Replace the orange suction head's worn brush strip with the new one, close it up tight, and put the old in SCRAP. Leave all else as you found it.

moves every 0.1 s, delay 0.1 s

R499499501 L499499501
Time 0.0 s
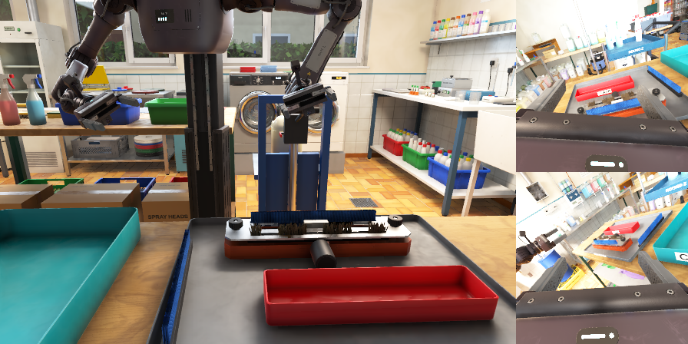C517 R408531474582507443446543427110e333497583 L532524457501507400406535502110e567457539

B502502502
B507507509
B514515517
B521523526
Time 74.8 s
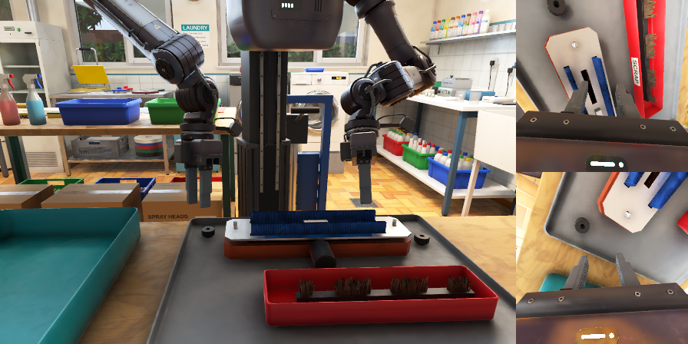C517 R470568406499598481564485424042e410453427 L557565403500591459489459409042e607510496

R503504514509500500500 L534499500507456518500
R503504513508500499500 L533500501508456516500
R503505512507500499500 L531501502509457514500
R503507510506500500500e509501489 L528504504510459512500
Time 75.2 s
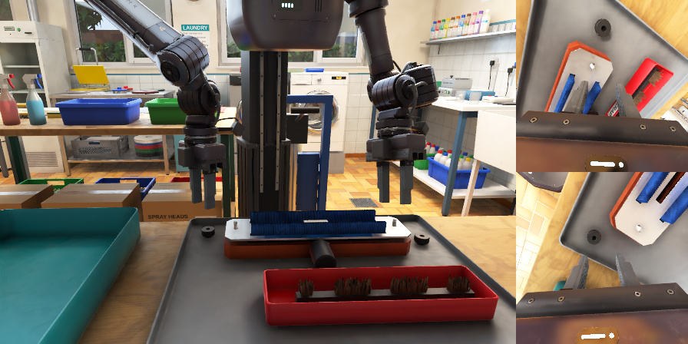C517 R471570412500600493564494423042e412454425 L571566404500596471557477421042e588517502

R503508508505500500500 L526506505512460509500
R502508506504499500500 L525507505513461507500
R501509505503499500500 L524507505513461505500
R501508504 L521510505511461503500
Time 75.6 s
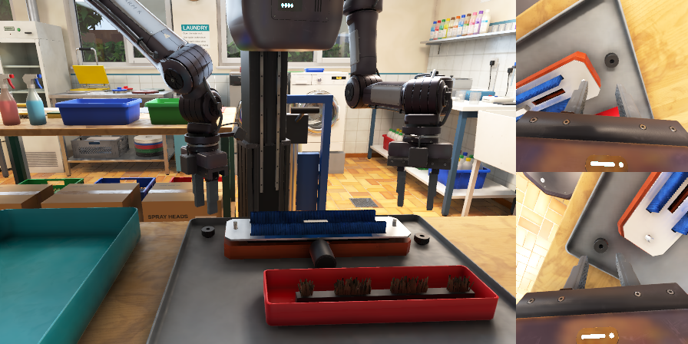C517 R472575414500600500564499423042e415456421 L582570406499600491594497466042e575518497

R501506502 L516514504509461501500
R501505502 L510515503506465500500
R501503501500500500500 L505513501502474500500
R500501501 L502509501500485500500
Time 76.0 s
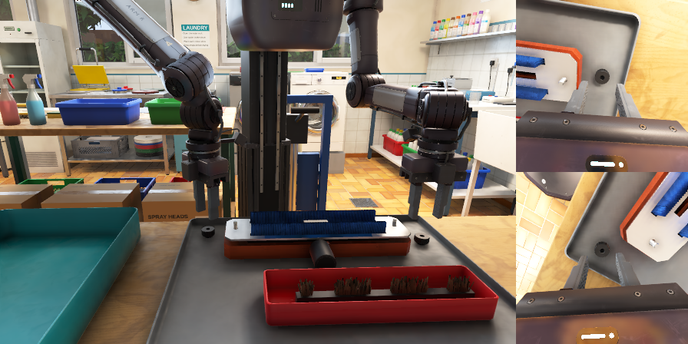C517 R472577415500600500564500423042e417457420 L587576407500600500599500517042e577517495

R500500501
L500500501499499500500
hold
hold
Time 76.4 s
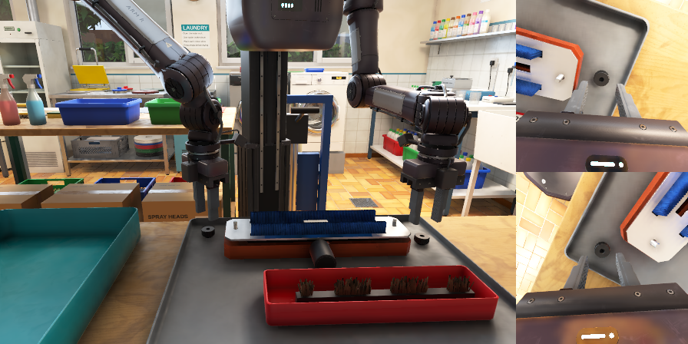C517 R472577415500600500564500423042e417457420 L587577407500600500597500522042e577518496

R501503501500500500496 L501503501500500500496
R501507501 L500508501
R501512502 L500513501
R501517502 L500517501
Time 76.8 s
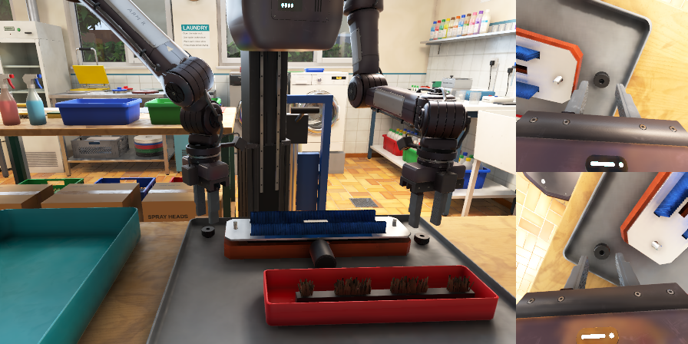C517 R472581415500600500564500423038e418458419 L587581407500600500597500523038e579517495

R500518501 L500518501
R500516501 L501516501
R500511502 L501511501
R500506502 L500507501
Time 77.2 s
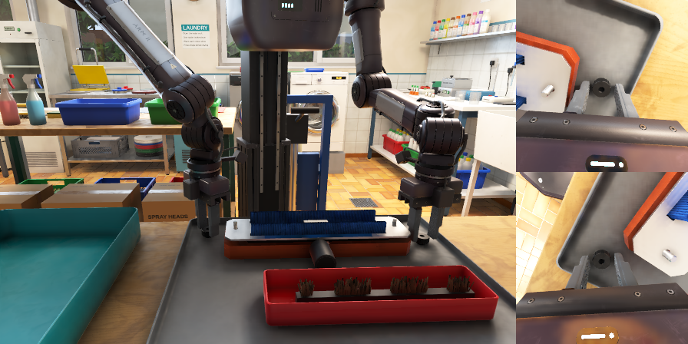C517 R472588415500600500564500423038e421462417 L587588407500600500597500522038e581517495

R501503501
hold
hold
R500499501500500500462 L501500501500501500462
hold
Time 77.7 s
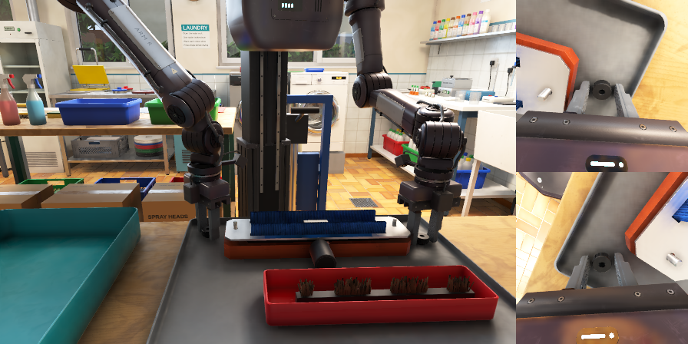C517 R473589415500600500564500423038e422463417 L586589407500600500597500522038e581517494

L500499502
L500499502
hold
hold
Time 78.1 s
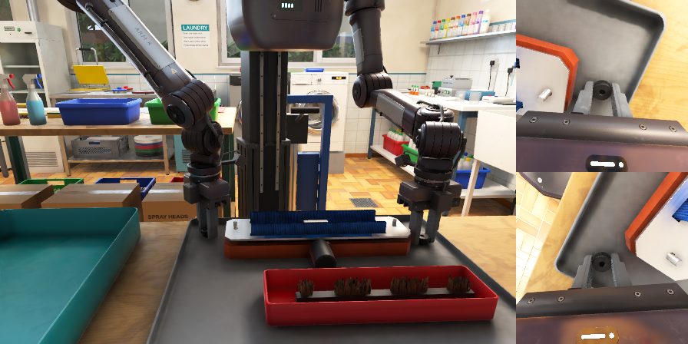C517 R472589415500600500564500423026e422463417 L586589407500600500598500522026e581517495

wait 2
R501491501 L500492501
R501482501 L500484501
R503472499 L498473502
R507465496 L494465502
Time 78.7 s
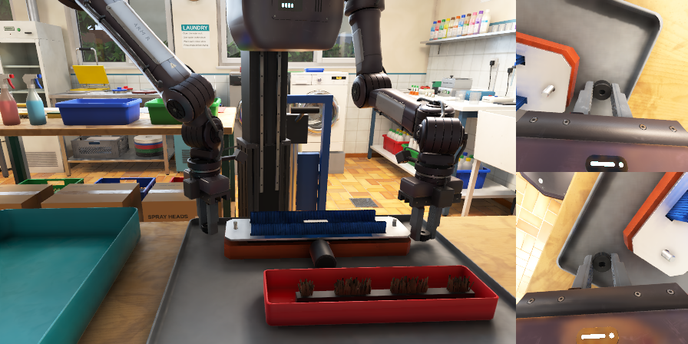C517 R473584415500600500564500423026e419459419 L586584407500600500598500522026e579517495

R516468489 L484467501
R525477482 L474474500
R531486477 L470485499
R530493478 L472494499
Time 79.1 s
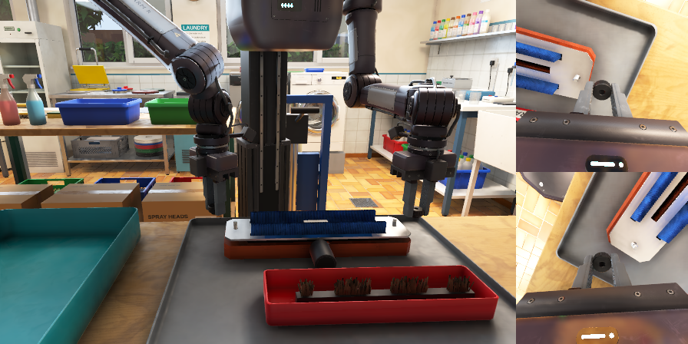C517 R481572408501600500564500423026e423457415 L578571407500600500598500522026e573518496

R521499486e523501484 L481500501
R510504495e514501491 L491504502
R503504499499500500500 L496505502
R501503501 L499503502
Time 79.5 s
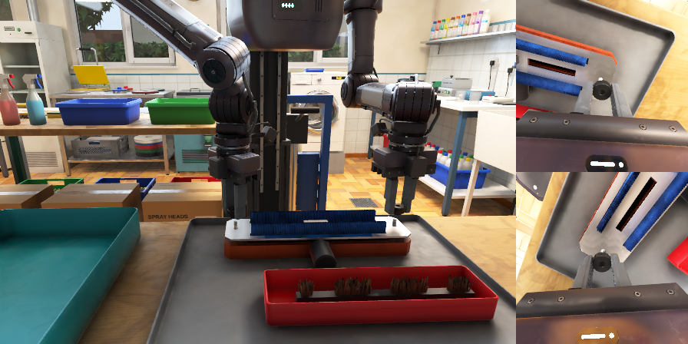C517 R488572403500600500564500423026e429458410 L571572406500600500598500522026e573517496

hold
hold
hold
hold
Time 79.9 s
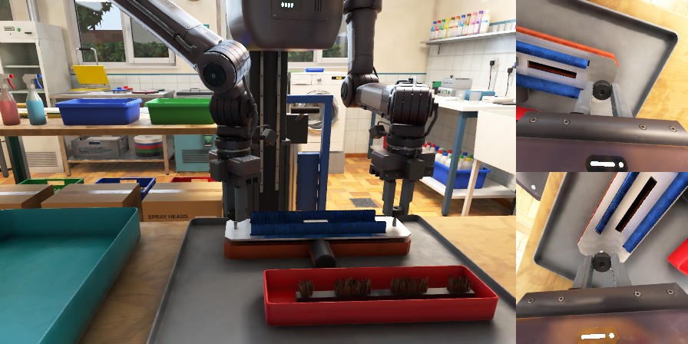C517 R489573403500600500564500423026e430458410 L570573406500600500598500522026e573517496

hold
R500500501 L500500501
R500501501 L500501501
R500502502 L500503501
R500503502 L501504501
R501504501 L501504501
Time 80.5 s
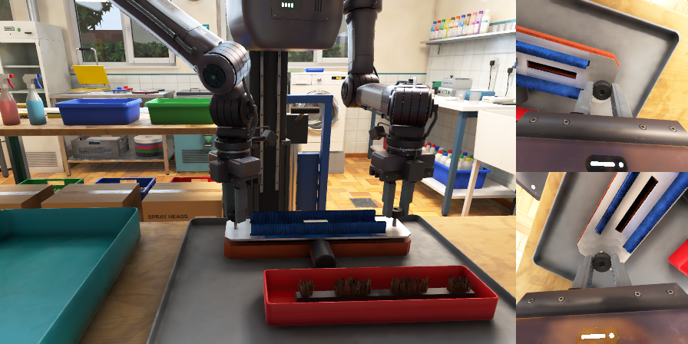C517 R488574403500600500564500423026e430458410 L570574406500600500598500522026e573517496

R501504501 L500504501
R501504501 L500504501
R501503501 L500504501
R500503501 L501504501
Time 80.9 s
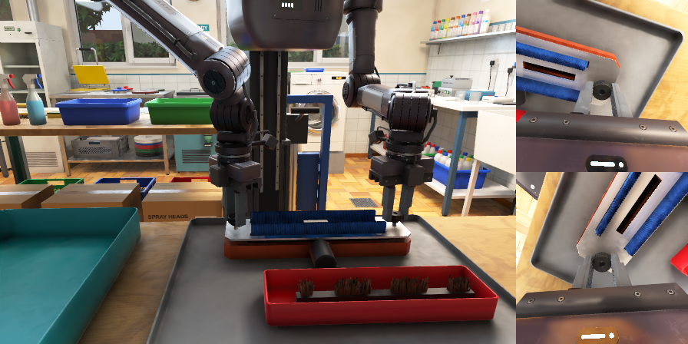C517 R489576403500600500564500423026e431459410 L570576406500600500598500522026e574517495

R500503501 L501503502
R501502501 L500501502
R500499501 L500499501
hold
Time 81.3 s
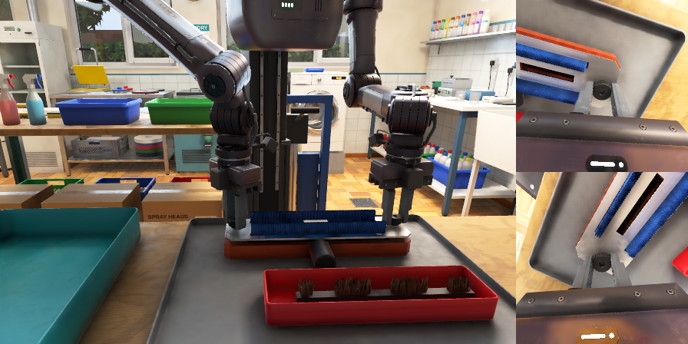C517 R488577403500600500564500423026e431460410 L570577406500600500598500522026e574517495

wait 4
R500500501
R500500501500504500500 L500500501500503500500
R500500501500523500500 L500500501500523500500
R500501501500544500500 L500500501500544500500
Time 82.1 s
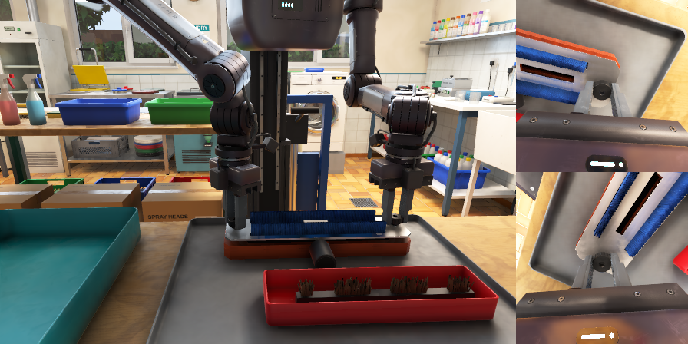C517 R488577403500600500552500415026e430461410 L570577406500600500600500507026e575517495

R500501501500553500500 L500500501500553500500
R500501501500555500500 L500500501500554500500
R500501501500555500500 L500500501500555500500
R500501501500555500500 L500500501500555500500
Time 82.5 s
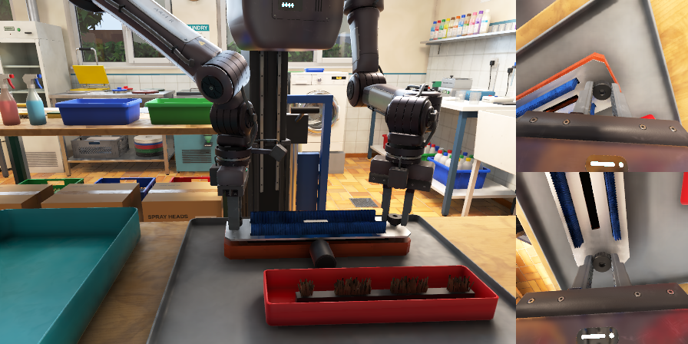C517 R488577403500600500473500404026e428464413 L570577406500600500573500432026e577516491

R500501501500555500500e499505502 L500500501500554500500
R500501501500556500500 L500500501500554500500
R501501501500556500500 L500500501500555500500e513493487
R501501501500555500500 L500500501500555500500e509496493
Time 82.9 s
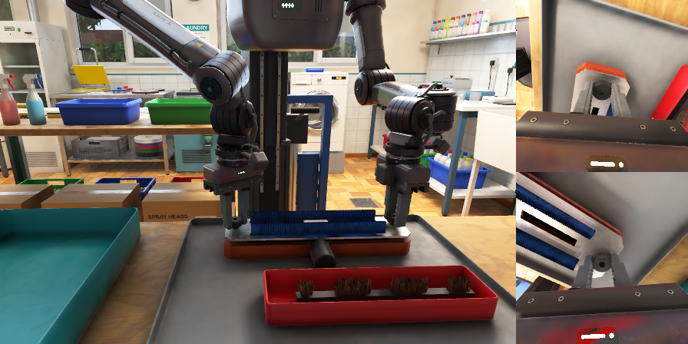C517 R488577403500600500410500455026e427466415 L570577406500600500498500400026e581514485

R501501501500555500500 L500500501500554500500e507497494
R500501501500555500500 L500500501500554500500
R501501501500555500500 L500500501500555500500
R501501501500555500500 L500500501500555500500e522489487
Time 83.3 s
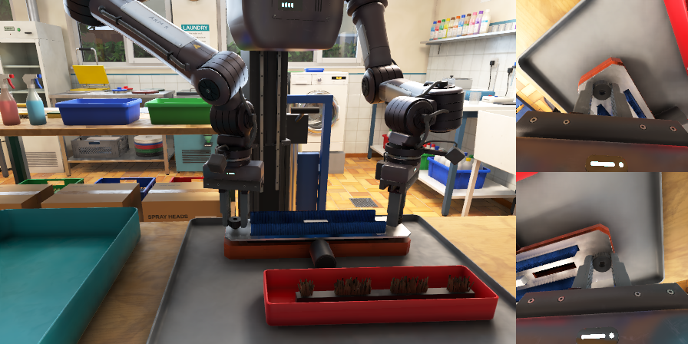C517 R488577403500600500407500536026e426469417 L570577406500600500425500434026e586511481

R501501501500555500500 L500500501500554500500
R501501501500556500500 L500500501500554500500
R501501501500556500500 L500500501500555500500e517490490
R501501501500555500500 L500500501500555500500
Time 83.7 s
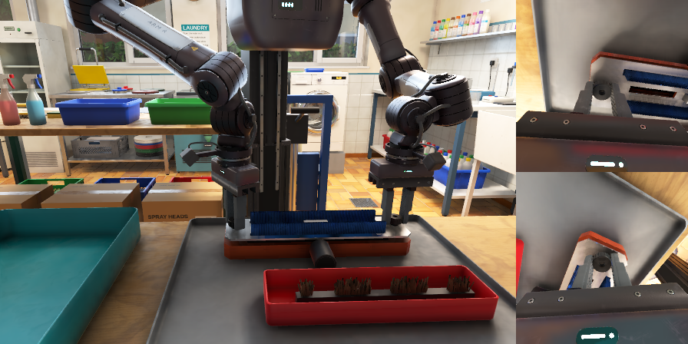C517 R488577403500600500465500594026e425472419 L570577406500600500401500512026e595506477

R501501501500555500500e500505502 L500500501500554500500
R501501501500555500500 L500500501500554500500
R501501501500555500500 L500500501500555500500
R501501501500555500500 L500500500499555500500e515484488
